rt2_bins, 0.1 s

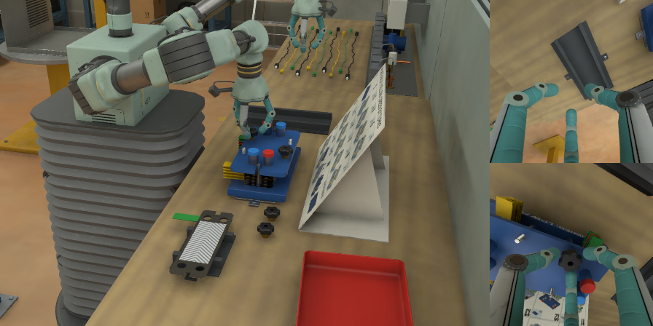R 408 -94 106, 3 5 -100, 12 99 5, 39, tips 0 -27 146, 24 14 146, -24 14 147. L 492 266 237, 0 0 -100, 0 -100 0, 44, tips 0 30 147, 26 -15 146, -26 -15 146. Base. Camera 684 -1395 692, -19 87 -46, 97 22 1

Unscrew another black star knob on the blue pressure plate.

0 128 128 128 128 128 128 197 128 129 128 127 128 128 130 128 128 128 128 128 128 128 128 176 128 128 128 128 128 128 128 128 128 128 128 128
